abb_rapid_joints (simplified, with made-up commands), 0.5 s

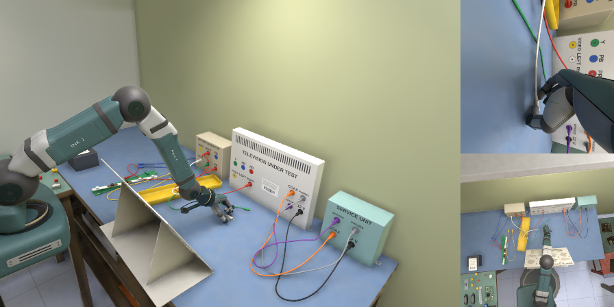R joints 12 55 103 -30 -53, 672 -148 1, 30 -56 -78, 88 47 0, 6, tips 17 32 106, 18 62 108, 6 43 74. Torso joints 623. Base. Camera 16 -795 720, 63 65 -43, 73 -68 5
MoveAbsJ [12.0,55.5,103.0,-30.2,-53.4], v10, fine, tool0;
g_MoveTo 5.7;
Set_thumb [17.4,31.9,106.4];
Set_index [18.2,62.0,107.5];
Set_middle [6.5,43.2,74.2];
Set_torso [622.8];
Set_base [0.0,0.0,0.0];

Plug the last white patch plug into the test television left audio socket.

MoveAbsJ [11.8,56.0,102.1,-29.7,-53.3], v10, fine, tool0;
g_MoveTo 0.0;
Set_thumb [17.2,35.6,106.3];
Set_index [18.2,55.2,107.4];
Set_middle [6.5,43.2,74.4];
